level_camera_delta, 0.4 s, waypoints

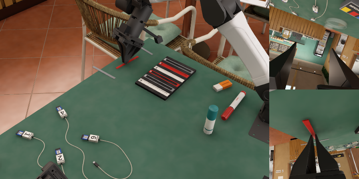R -30 686 862, -48 77 -43, 65 -1 -76, 6. L -180 572 273, -65 43 62, -63 14 -76, 75. Camera 701, 0 69 72, 100 0 0

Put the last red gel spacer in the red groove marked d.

R500472500502500502494 L500500500
